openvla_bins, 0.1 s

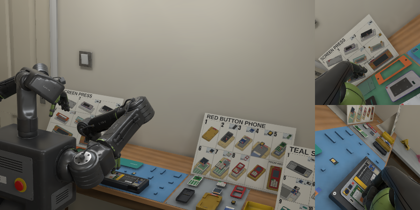R -195 286 1568, -2 97 24, 96 8 -25, 0, tips 22 44 81, 17 48 124, 6 43 74, -10 40 66, -23 38 60. L -459 31 1712, -6 97 24, -41 20 -89, 96, tips 15 12 123, 21 -106 124, 4 -106 125, -13 -107 122, -28 -104 102. Base. Camera 726, 6 -97 -25

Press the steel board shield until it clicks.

128 128 129 130 116 121 0 128 128 128 128 128 128 128 128 128 128 128 128 128 128 128 128 128 128 128 128 128 255 128 128 128 128 128 128 128 128 128 128 128 128 128 128 128 128 128 128
